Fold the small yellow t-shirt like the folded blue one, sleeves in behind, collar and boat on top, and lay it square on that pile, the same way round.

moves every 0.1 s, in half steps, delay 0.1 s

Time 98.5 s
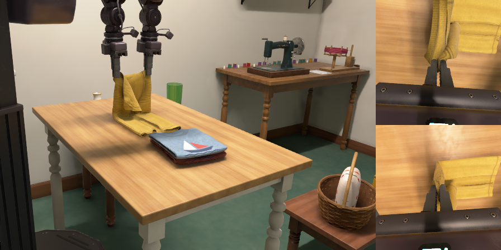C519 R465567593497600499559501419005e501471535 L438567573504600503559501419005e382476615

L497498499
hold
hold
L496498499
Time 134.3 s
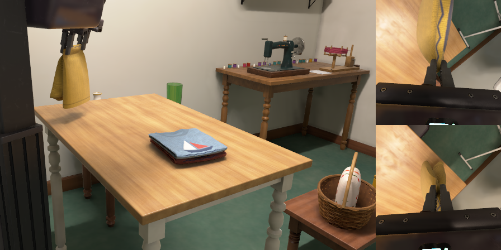C519 R397546558475597506404474509006e484477534 L400545592474596497404474511007e357439581

hold
hold
hold
hold
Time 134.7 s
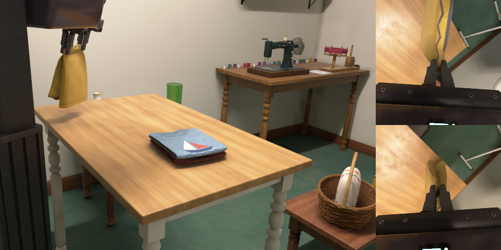C519 R397546558475597506404474508006e485477534 L401545592474596497404474511007e357439581

hold
hold
hold
hold
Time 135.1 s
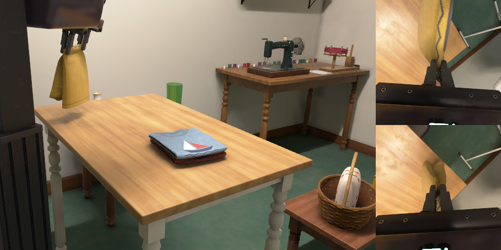C519 R397546558475597506404474508006e485477534 L401545592474596497404474511007e357439581

hold
hold
hold
hold
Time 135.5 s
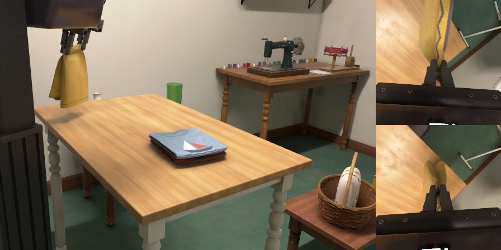C519 R397546558475597506404474508006e485477534 L401545592474596497404474511007e357439581

hold
hold
hold
hold
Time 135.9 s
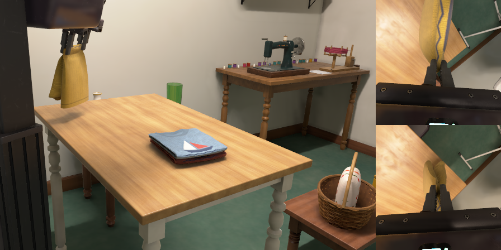C519 R397546558475597506404474508006e485477534 L401545592474596497404474511007e357439581

hold
B500500498
B500500491
B500499481
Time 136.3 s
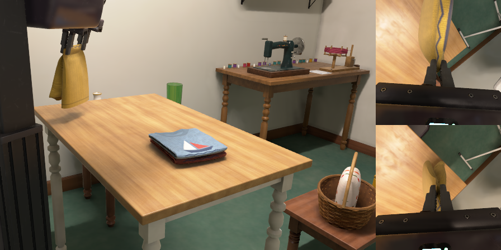C519 R397546558475597506404474509006e485477534 L401545592474596497404474511007e358439582

B500499470
B500498461
B500498453
B500498445
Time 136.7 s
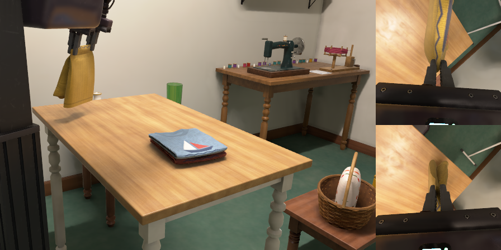C519 R405546558475597508405474517006e490477527 L411545591474596500405474520007e368439585

B500498438
B500498433
B500498428
L501498496 B500497425
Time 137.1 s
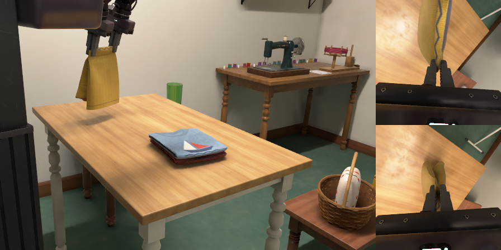C519 R422546557477597513410474534006e499477509 L434546588474596505411474537007e390439590

B500497423
B500497422
B500497423
B500497425
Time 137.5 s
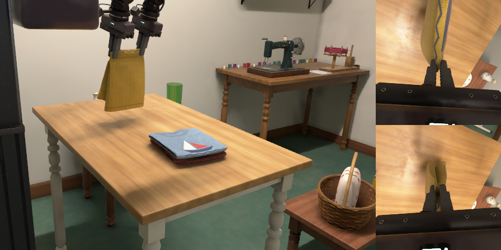C519 R442546550481597518421474555006e507477486 L462546577476596511422474557007e420439590

B500498428
B500498432
B500498437
B500498444
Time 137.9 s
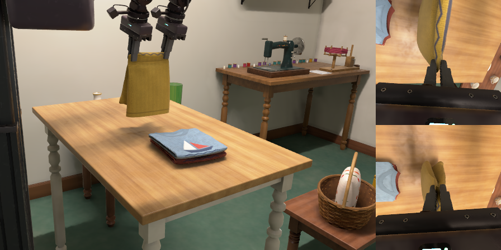C519 R460546539485597522435474571006e508477462 L485545561479596516437474573007e446439583

B500498452
B500499461
B500499470
B500499479
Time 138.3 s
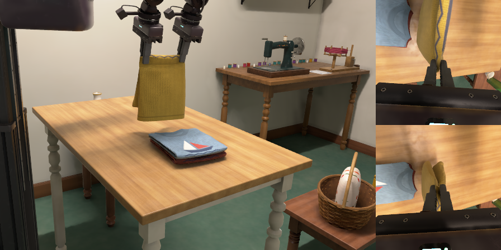C519 R470546530489596524447474581006e506477447 L499545548481596519449474582007e464439576

B500500489
hold
hold
hold
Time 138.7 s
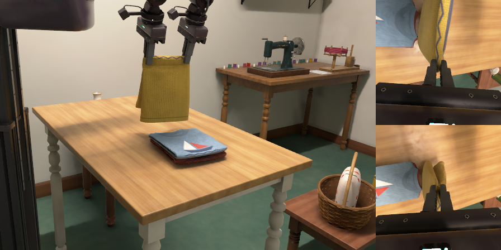C519 R472546527490597524450474583006e505477443 L502545544482596520453474584007e468439573

hold
hold
hold
hold
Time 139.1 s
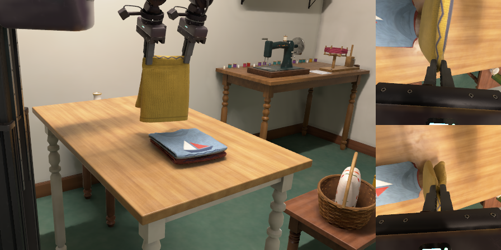C519 R472546527490597524450474583006e505477443 L502545544482596520452474584007e468439573

hold
hold
hold
hold
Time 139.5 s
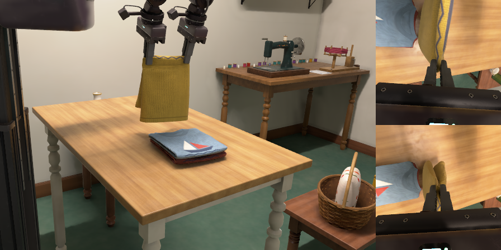C519 R472546527490597524450474583006e505477443 L502546544482596520452474584007e468439573

hold
hold
hold
hold
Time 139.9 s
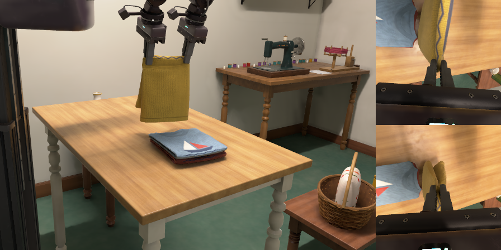C519 R472546527490597524450474583006e505477443 L502545544482596520452474584007e468439573

hold
hold
hold
hold
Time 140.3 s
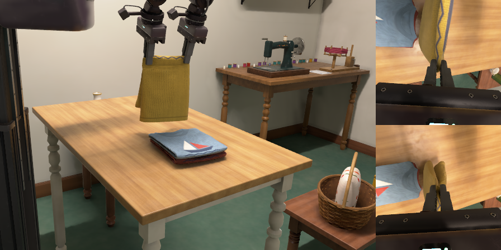C519 R472546527490597524450474583006e505477443 L502546544482596520452474584007e468439573

R499506498 L497506499500498500500
R503512497e501494497 L498514501
R503516497e501494497 L497516499
R501516496 L499516496
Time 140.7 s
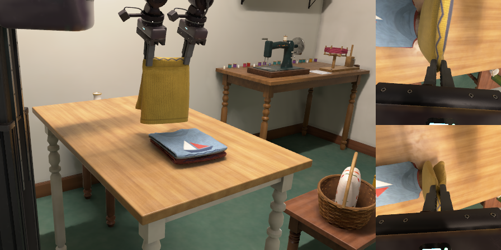C519 R473547527490597524450474583006e505477442 L502547544482596520452474584007e468440573

R500518494 L500518494
R500518494 L500518494
R500518494 L500518494
R502520493 L500520494
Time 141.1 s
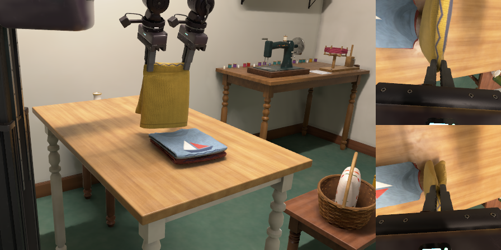C519 R473551527490597524450474583006e505478442 L502551544482596519452474584007e471442573

R503520491 L501520491
R505520488 L505520488
R505520484 L507520483
R508520479 L510520478e521524487
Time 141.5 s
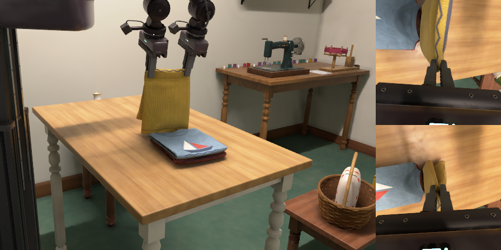C519 R474556525490597524450474583006e505481440 L503556542482596519451474584007e473445571

R511518475 L511518475e520530491
R511516475 L509514476e519526488
R513514475 L511512475
R512512473 L514512472
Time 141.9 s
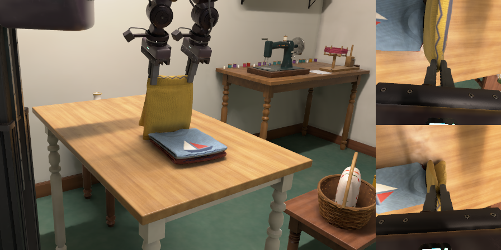C519 R477561521490597524450474583006e506483435 L505561538482596520452474584007e478450569

R514510470500500500500 L516510470
R515512468 L516512470
R516514470 L514514470
R514518472 L514516470
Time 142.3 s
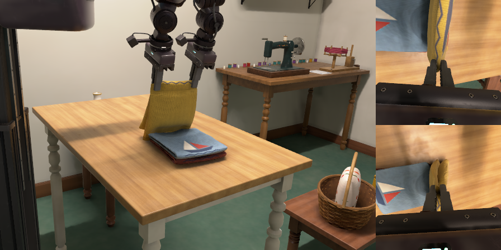C519 R481564515490597524450474583006e508484429 L509564532482596520452474584007e482453563

R514520472 L512520473
R512520473e502502474 L512520473
R512520473 L512520473
R514522472 L512522473
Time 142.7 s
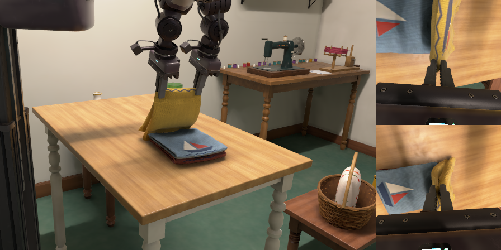C519 R484568509490597524450474583006e508486423 L513568526482596520452474584007e486457557

R512524473 L512522473
R512524473 L514522472
R512522473 L513524475
R513522475 L511524475
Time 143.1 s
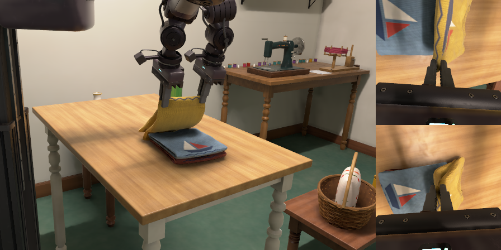C519 R488574503490597524450474582006e508488417 L516574520482596520452474584007e489461551

R514524477 L512522477
R512524477 L512522477
R511522475 L512522477
R511522475 L512522477
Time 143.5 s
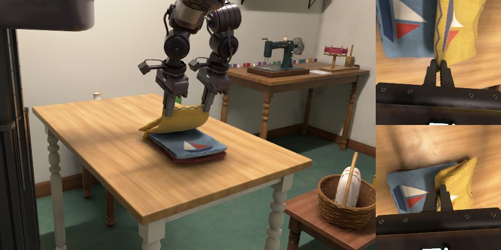C519 R491579498490597524450474583006e508490412 L519579515482596520452474584007e492466545

R511522475 L512520477
R512520477 L510520478
R510520480e498502486 L512520477
R510520480e498500488 L510520478e504532472
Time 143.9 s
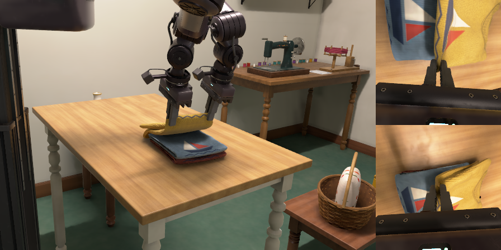C519 R494584493490597524450474582006e507492407 L522584510482596520452474584007e493471538

R510518480 L508518481e501534477
R508518481 L509518482
R509518482 L509516482
R509516482 L507516483
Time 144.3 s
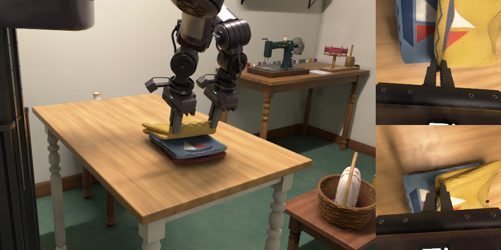C519 R497589489490596524450474582006e506492404 L525589505482596520452474583007e494477533

R507514483 L507514483
R508514485 L508514485
R508514485 L506514486
R506512486 L506512486
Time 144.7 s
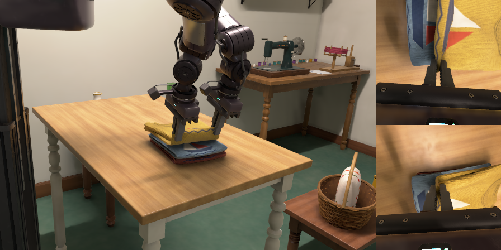C519 R499593485490596524450474582006e505493401 L527593502482596520452474583007e493481527

R505510488 L507510487e495528477
R505510488 L505508488
R507508487 L503508489
R507506489 L505508490
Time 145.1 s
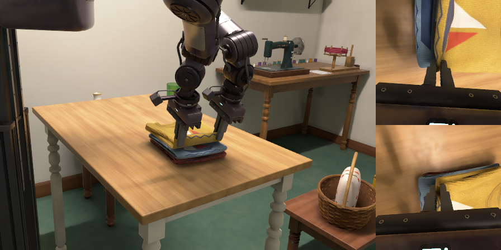C519 R500595482490596524450474582006e504494399 L529595499482596520452474583007e493486522

R502504493
hold
L497502499
R500502500
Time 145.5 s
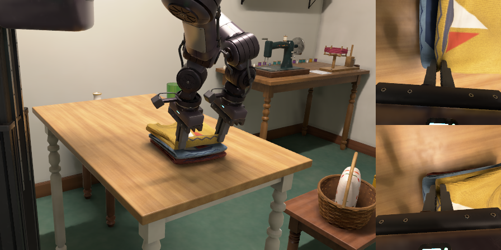C519 R501596480490596524450474582007e504494398 L530596497482596520452473583007e492487519

hold
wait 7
R499500498
R500500494 L499504496497500499500
R502502493 L500504494
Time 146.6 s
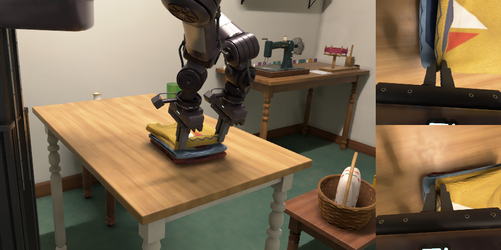C519 R501596480489596524450474582007e504494398 L530596497482596520452473583007e492487519

R504502492 L500504494
L500506494
R503502495497500499509 L500506494497500499509
R502504493 L502506493497500497500
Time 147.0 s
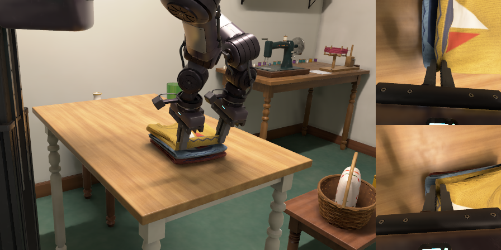C519 R502596479490596524450474582007e504494397 L530596496482596520451473583007e492488518

R503504491497500499519 L503506491495502497519
R505504488496500499500 L503506489495502497500
R507502487495500497529 L501500491495500497510
R505502488494500495500 L502498493495498497500
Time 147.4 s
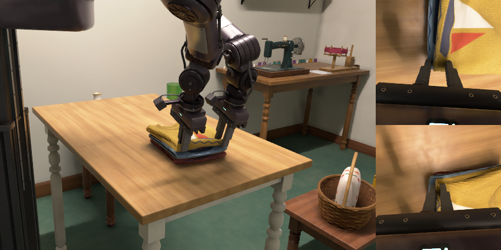C519 R503597477490597523449475583007e504494396 L532597494484597518452476584033e492488517

R503502489492500496537 L502498493495498497508
R503500491 L501498491495500497500
R503496495495500497500e505490509 L503494495497500497500
R499492498e506488511 L499492498497500497500e499506511
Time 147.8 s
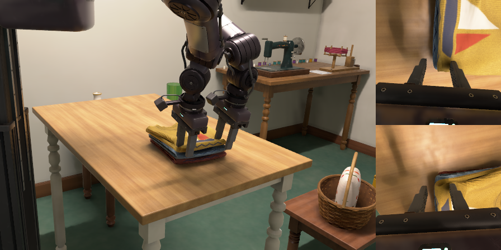C519 R505597475492598519449479583044e504493397 L533597492485598515451480585045e492488518

R498488501497500497500 L496490501495500497500e502506520
R498484501494500495500 L497486503495500497500
R499480503492502496500 L497480503494500495500
R499476503492500496500 L496474501492500496500
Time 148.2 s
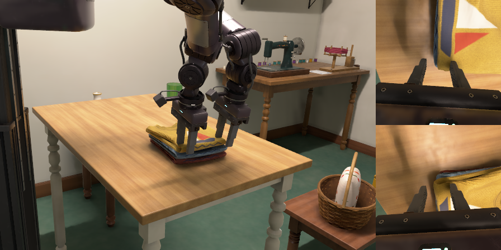C519 R505594475495599516448484584044e505491398 L533595492487599511450484585044e492487523

R498472501492500496500 L496470501492500496500
R496468501492500496500 L496466501492500494500
R497464503492500496500 L494466502492498496500
R497464503492500494500 L495464506492498496500
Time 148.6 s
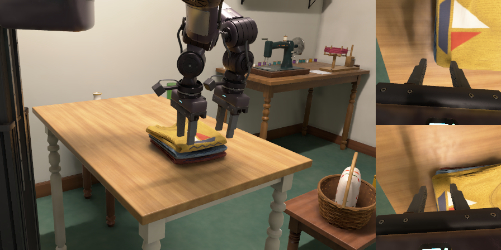C519 R505588475498599510448490585044e506488401 L533588492491599506450491586044e493482532

R495466504492500494500 L495464506492500496500
R494466506492500496500 L495466506492500496500
R494468506492502496500 L494470506492500496500
R495474504492502496500e506480525 L495474504492500496500
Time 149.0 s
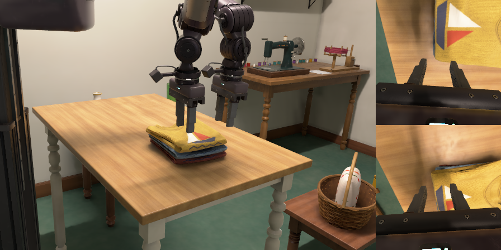C519 R504580476501600505448497586044e508484404 L532581493494600500449497586044e493477541

R495482504495500497500 L495480504495500497500
R499490503
hold
hold
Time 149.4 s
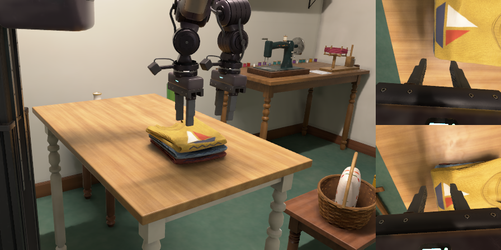C519 R504577477503600502449500586044e509481408 L532577494496600497449501586044e491475547

R497500499
L496498501
hold
hold
